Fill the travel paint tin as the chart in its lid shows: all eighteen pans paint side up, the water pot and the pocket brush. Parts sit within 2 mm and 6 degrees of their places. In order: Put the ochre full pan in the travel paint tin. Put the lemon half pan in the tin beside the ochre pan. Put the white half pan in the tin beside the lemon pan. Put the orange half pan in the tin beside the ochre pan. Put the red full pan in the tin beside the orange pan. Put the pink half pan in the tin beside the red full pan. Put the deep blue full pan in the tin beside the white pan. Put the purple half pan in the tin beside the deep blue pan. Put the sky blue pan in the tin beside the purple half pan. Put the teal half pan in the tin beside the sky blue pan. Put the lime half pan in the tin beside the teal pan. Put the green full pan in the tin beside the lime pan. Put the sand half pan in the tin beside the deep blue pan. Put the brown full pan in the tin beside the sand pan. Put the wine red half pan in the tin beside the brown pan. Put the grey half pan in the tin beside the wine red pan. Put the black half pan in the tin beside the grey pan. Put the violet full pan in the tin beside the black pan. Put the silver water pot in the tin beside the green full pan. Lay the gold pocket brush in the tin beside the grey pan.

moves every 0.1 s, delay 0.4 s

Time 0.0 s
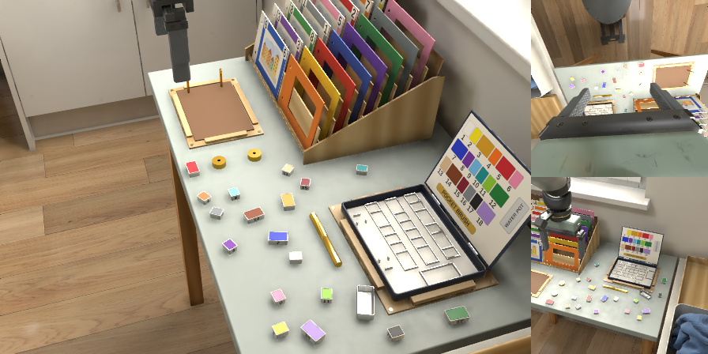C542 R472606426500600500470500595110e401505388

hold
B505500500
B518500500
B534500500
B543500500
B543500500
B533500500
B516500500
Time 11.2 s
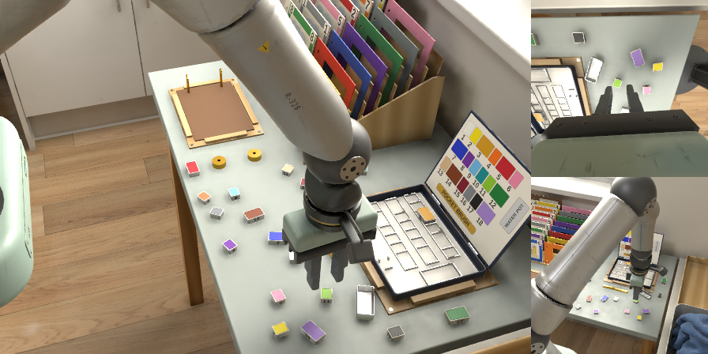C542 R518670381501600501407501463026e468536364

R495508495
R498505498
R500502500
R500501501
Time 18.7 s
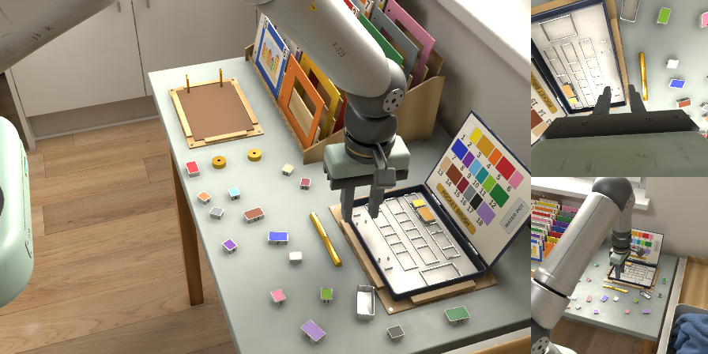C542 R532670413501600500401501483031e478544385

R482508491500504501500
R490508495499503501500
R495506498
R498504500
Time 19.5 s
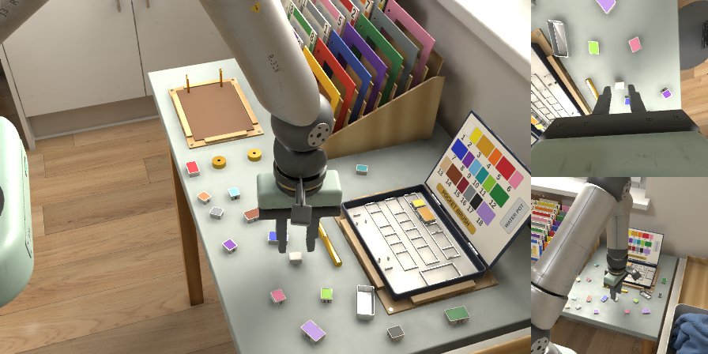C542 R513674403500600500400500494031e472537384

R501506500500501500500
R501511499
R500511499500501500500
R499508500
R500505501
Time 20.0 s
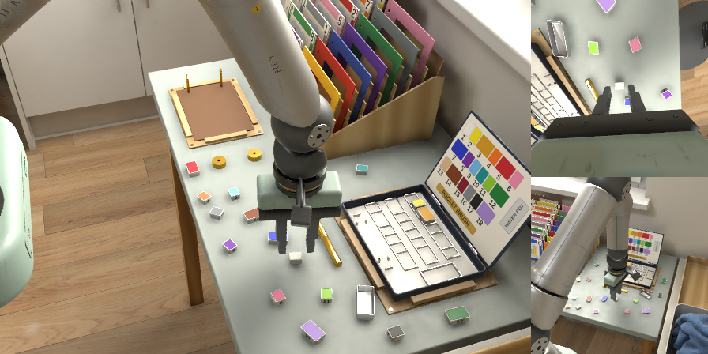C542 R513675403500600500400500494031e473537384

R501503500
R500501500
hold
R500500500500500500486
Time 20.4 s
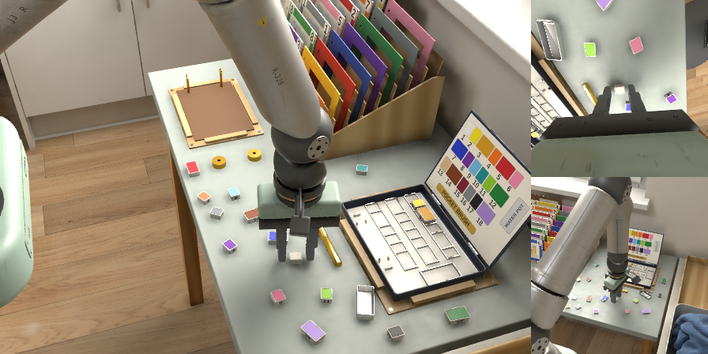C542 R513679403500600500400500495031e475540385

hold
R500500500
hold
hold
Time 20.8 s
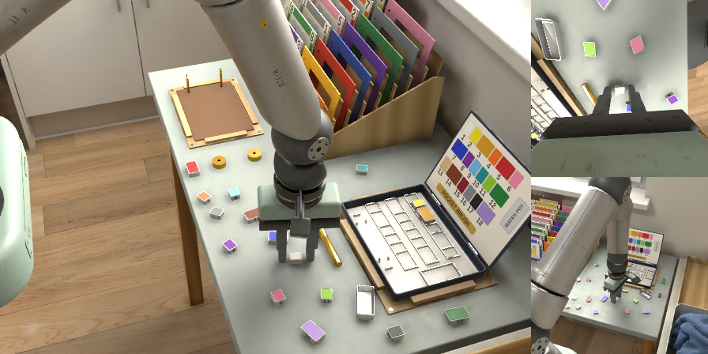C542 R513679403500600500400500495018e475540385

hold
R500493500
R501486501500499500500
R506481504500497500500
R513480508500496500500
R524485515500496500500
R534492521500496500500
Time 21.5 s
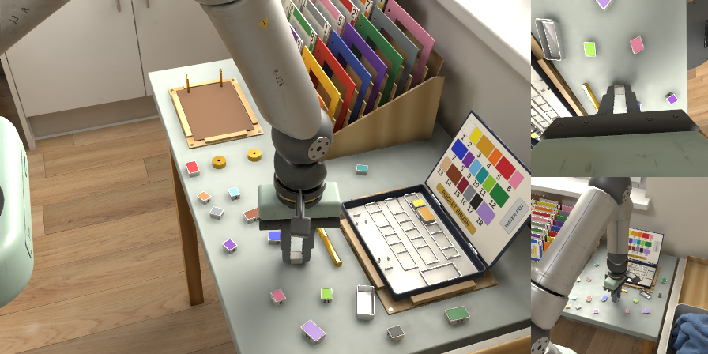C542 R513677403500600500400500495019e474538384

R540497525500495500500
R543499526500495499500
R544500528501495499500
R544501528501495499500
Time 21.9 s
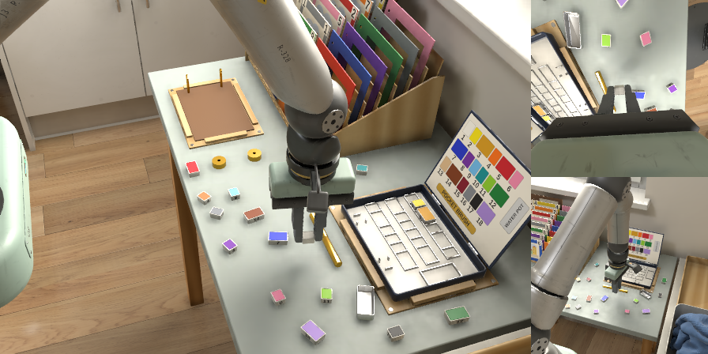C542 R521670408500600500401500489019e474539385

R543501527500495499500
R542500527500496499500
R537500523500496499500
R530501518500495499500
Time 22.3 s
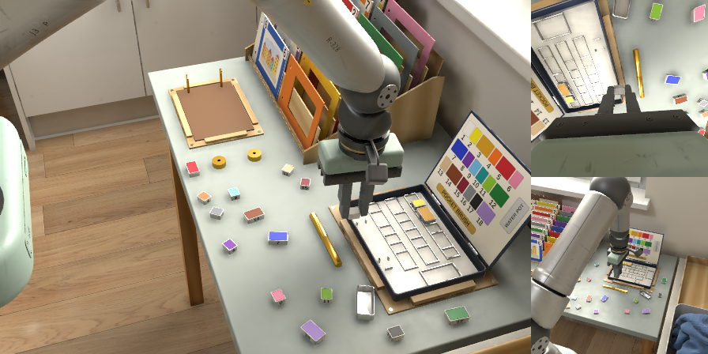C542 R540669420501600500402501482019e482551389

R521504513500495499500
R512507507500496499500
R506508503
R502507501500499500500
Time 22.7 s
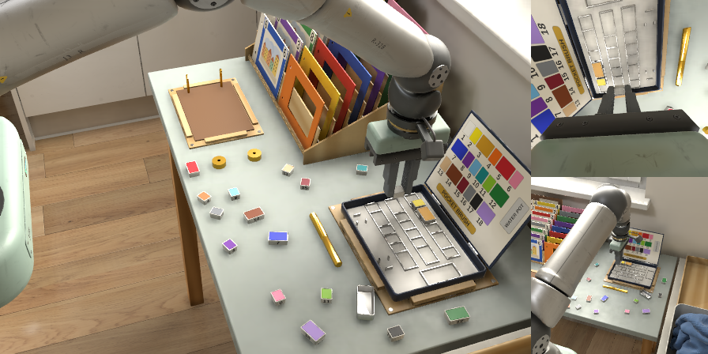C542 R557670431501600500403501475019e488565396

R500506500
R500503500
hold
R500501500
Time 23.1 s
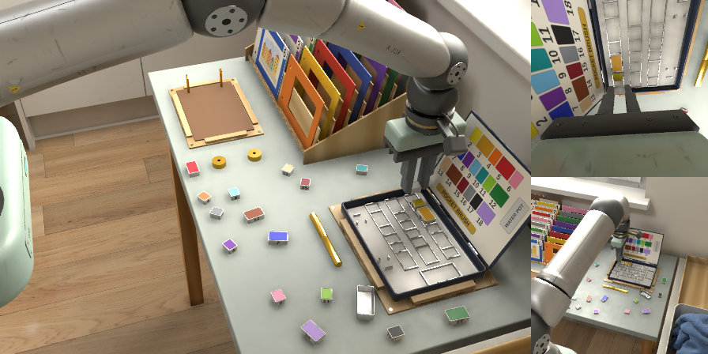C542 R562673433501600500405501470019e490571398

hold
hold
R501503500501500499500
R501506500
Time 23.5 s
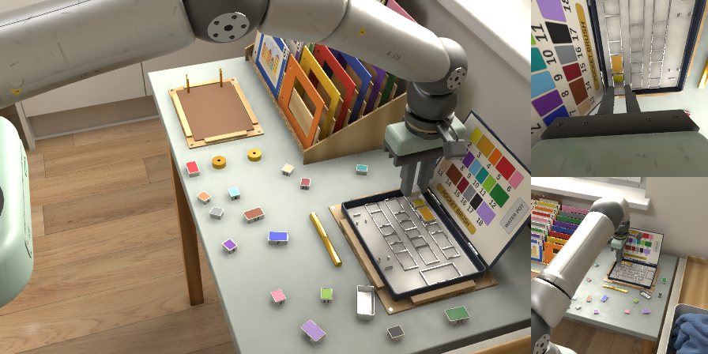C542 R562674433501600500405501470019e490571398

R500507500
R500507500
R500505500
hold
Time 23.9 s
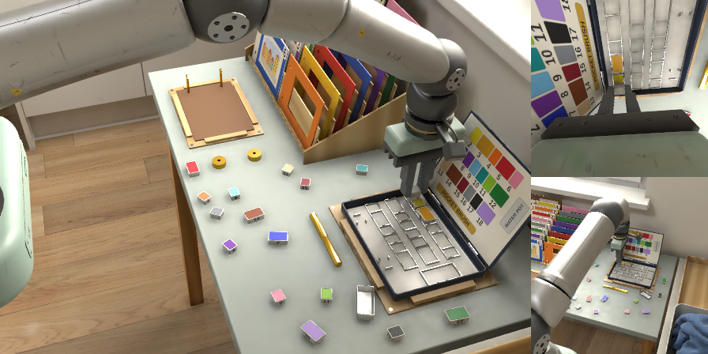C542 R562675433502600501405502470019e490572398

hold
R500500500500500500504
hold
hold
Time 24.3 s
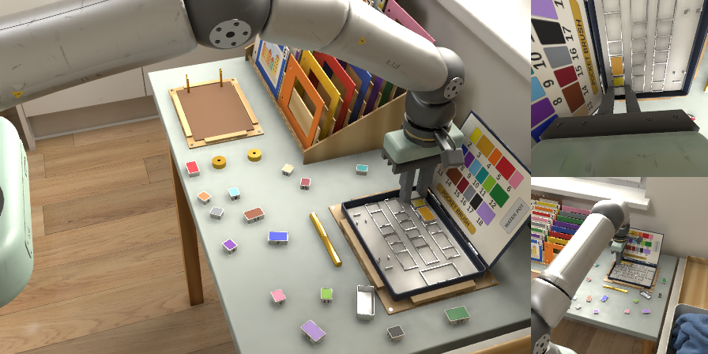C542 R562677433502600501405502470019e490573398

hold
R500497500
R500491500
R496485500500502500500
R490483500500507500500
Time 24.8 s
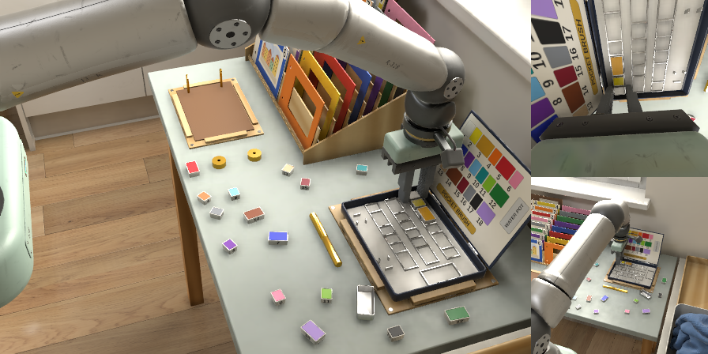C542 R562677433502600501405502470023e490573398

R481486500500511501508
R470494501500513501500e490472497
R460499500500514500500e487468498
R453500500500515500500
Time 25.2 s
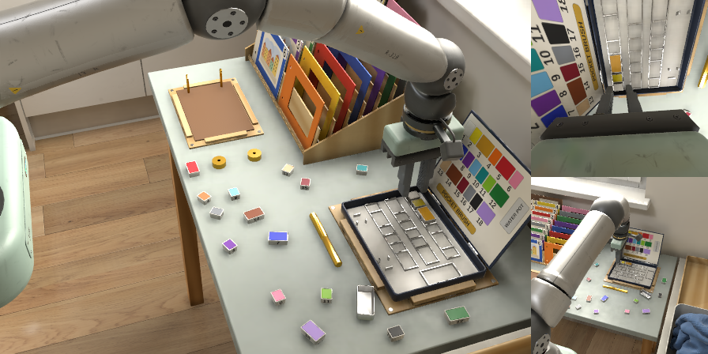C542 R560672433502600501403502474023e489567398

R450500501500515501500
R449500501500515501500
R449500501500515501500
R449499501499515501500
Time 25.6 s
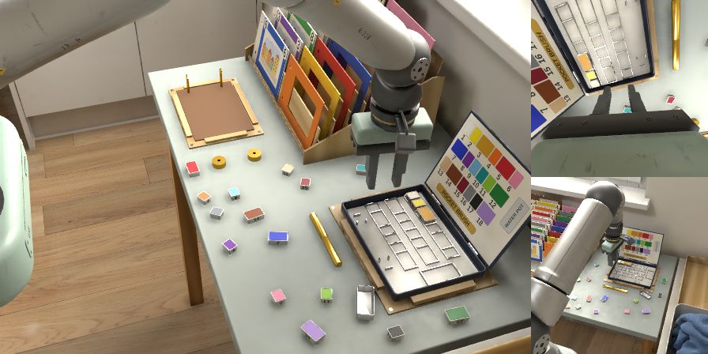C542 R540670434502600501400502498031e483553397

R449500502500515501500
R449500501500515501500
R450500500500515501500
R450500501500514501500
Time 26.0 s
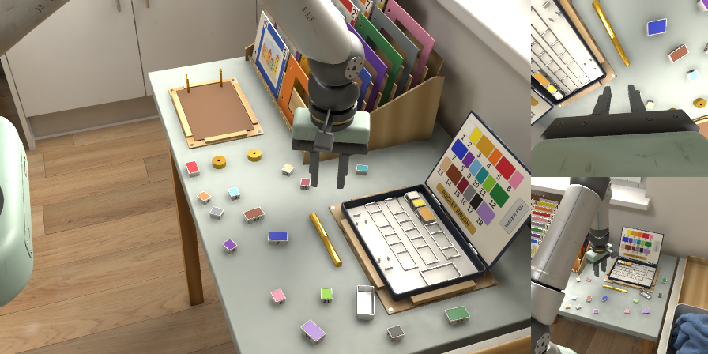C542 R521670434502600500402502518031e474540402

R451500501500514501500
R453500501500515501500
R458502501500515501500
R466505501500515501500
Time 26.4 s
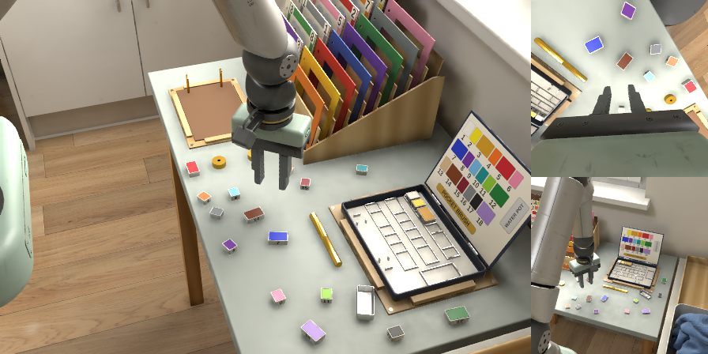C542 R499670434501600500408501540031e464532408

R476507501500513500500
R486508500500510500500
R493507500500506501500
R498505500500503501500
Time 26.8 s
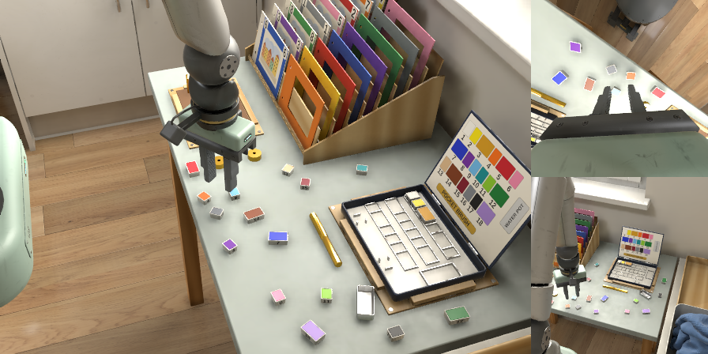C542 R480671435500600500420500560031e456527415

hold
R500501500
hold
hold
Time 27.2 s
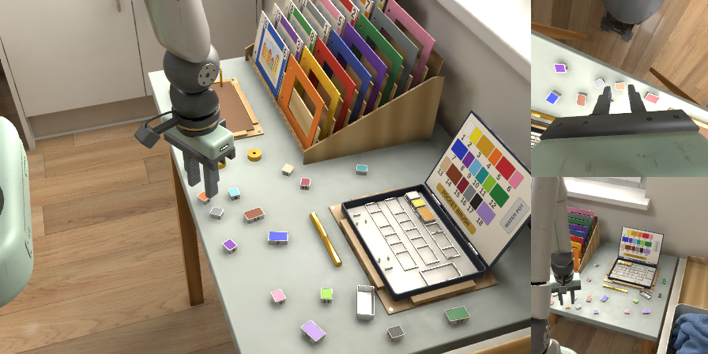C542 R476674435500600500427500569031e456529418

hold
R500505500
R500511500
R500511500
R500508500
R500505500
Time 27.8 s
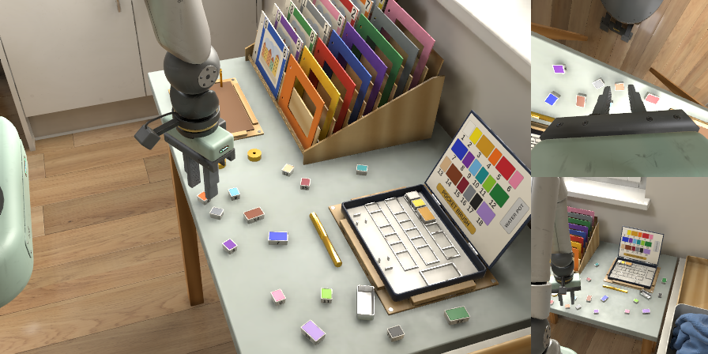C542 R476674435500600500427500568031e457529419

R500503500
hold
hold
R500500500500501500486
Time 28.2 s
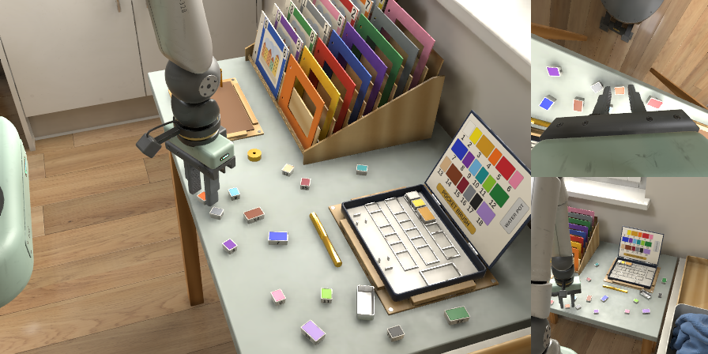C542 R476679435500600500427500568031e459532421

hold
hold
hold
hold
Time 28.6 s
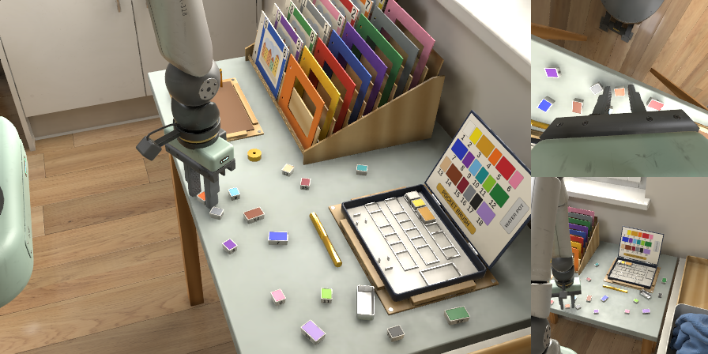C542 R476679435500600500427500569029e459533421

hold
R500493500500498500500
R501486500500497500500
R507481499500493500500
R516480497500489500500
R528485494500487500500
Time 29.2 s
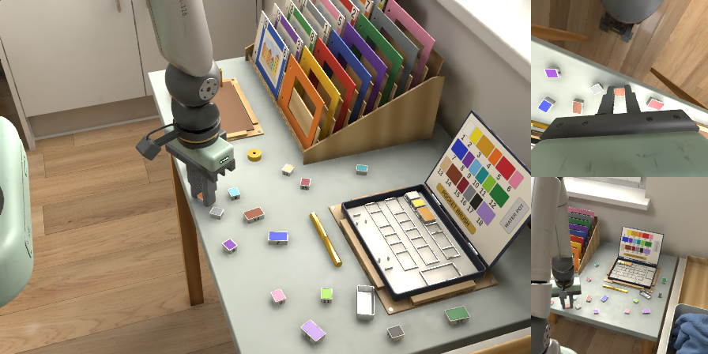C542 R476678435500600500427500568019e459532420

R539492492500487500500
R547498490499486500500
R550500489500486499500
R551500489500487499500
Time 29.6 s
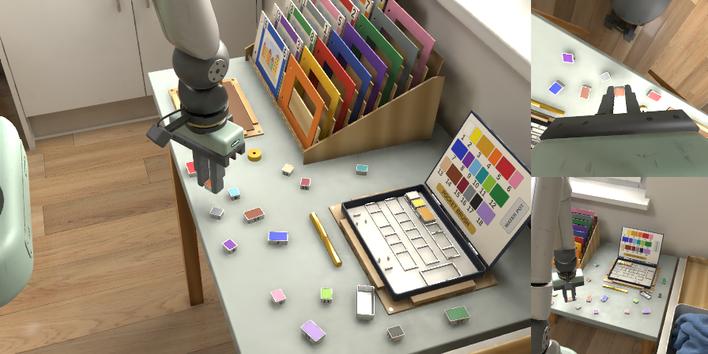C542 R485670433500600500416500555019e458527413

R552500489500487500500
R552500490500486500500
R552500490500486499500
R551500490500486499500
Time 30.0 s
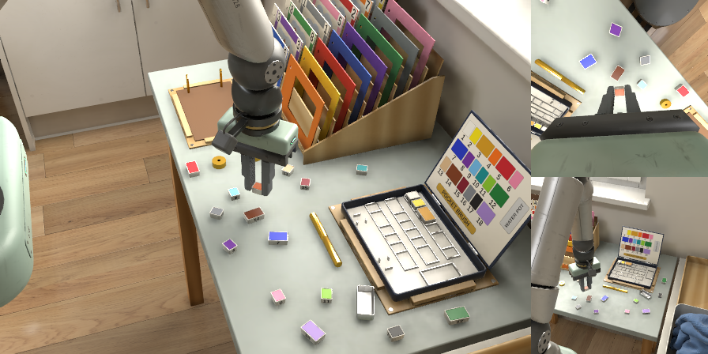C542 R507670428500600500407500536019e467533403

R551500490500487499500
R551500489500487499500
R551500490500486499500
R551501490500486499500
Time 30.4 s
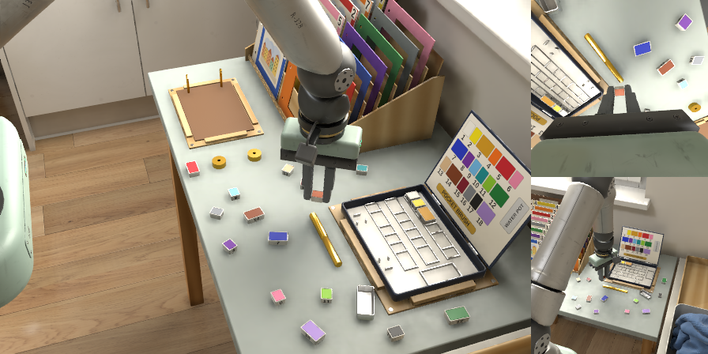C542 R530670424500600500401500515019e476542395

R549501490500487499500
R543500491500487499500
R535500493500486499500
R524504496500487499500
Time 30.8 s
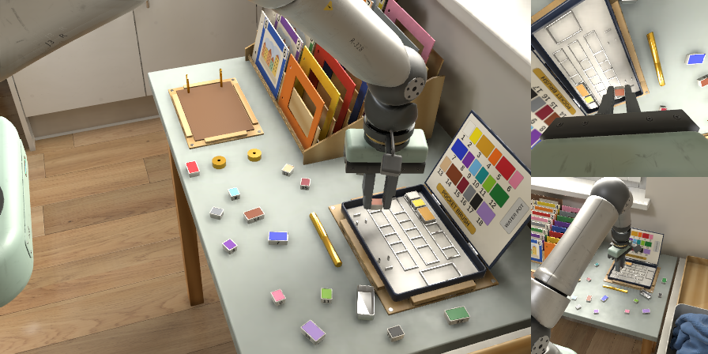C542 R550670420501600500400501497019e485556389

R514507497500489500500
R507508499500492500500
R503507500
R500506500500499499500
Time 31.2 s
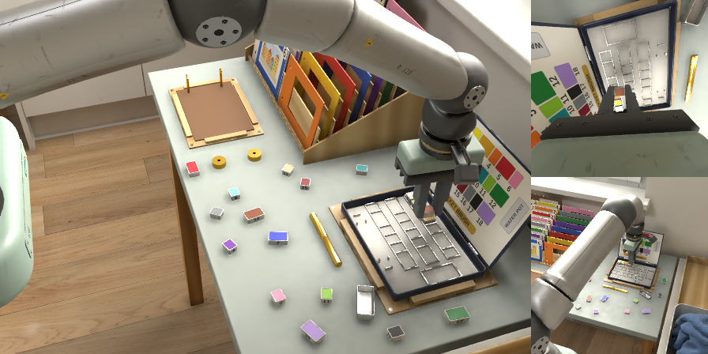C542 R565670417501600500403501477019e490569388

R500504500
hold
hold
hold
